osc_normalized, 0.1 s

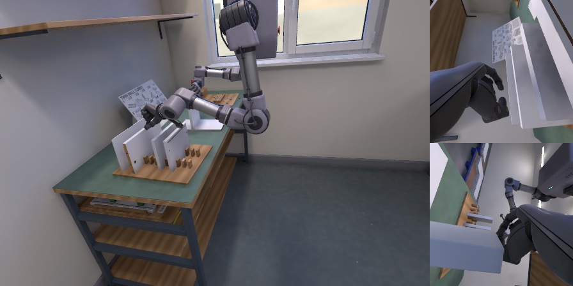R 423 -178 996, 48 80 -36, -78 58 24, 0, tips 16 37 108, 21 53 109, 5 45 63, -12 43 56, -28 41 51. L 479 245 1026, 80 20 -57, -38 90 -21, 6, tips 16 -31 108, 22 -62 110, 5 -43 74, -11 -40 66, -27 -38 59. Base. Camera -100 1100 1417, 26 -84 -47, -97 -24 -11

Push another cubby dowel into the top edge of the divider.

[-0.002, -0.004, 0.000, 0.025, -0.013, 0.000, 1.00, 0.000, 0.000, 0.000, 0.000, 0.007, 0.001, 0.000, -0.003, 0.006, 0.000, -0.003, 0.006, 0.000, 0.000, 0.000, 0.000, 0.000, 0.000, 0.000, 0.000, 0.000, 0.86, 0.000, 0.000, 0.000, 0.000, 0.000, 0.000, 0.000, 0.000, 0.000, 0.000, 0.000, 0.000, 0.000, 0.000, 0.000, 0.000, 0.000, 0.000]
